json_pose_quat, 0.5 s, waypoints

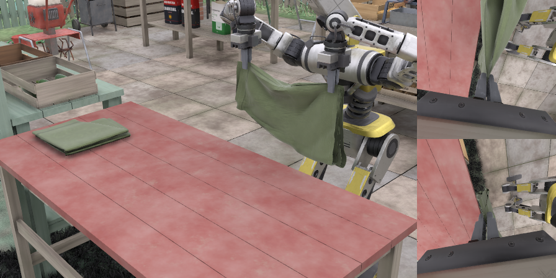R 367 -188 1092, -1 1 -100, -100 0 1, 5. L 369 192 1090, 0 0 -100, -100 0 0, 4. Base. Camera 1672 1105 1609, -60 -69 -40, -75 66 -3
{"right": {"position": [0.367, -0.188, 1.092], "rotation": [0.001, -0.707, 0.707, 0.006], "gripper": 0.005}, "left": {"position": [0.369, 0.192, 1.090], "rotation": [0.001, -0.708, 0.706, 0.002], "gripper": 0.004}, "base": [0.000, 0.000, 0.000]}

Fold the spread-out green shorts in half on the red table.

{"right": {"rotation": [0.000, -0.706, 0.708, 0.005], "gripper": 0.004}, "left": {"position": [0.369, 0.192, 1.091], "rotation": [0.001, -0.707, 0.707, 0.002], "gripper": 0.000}}
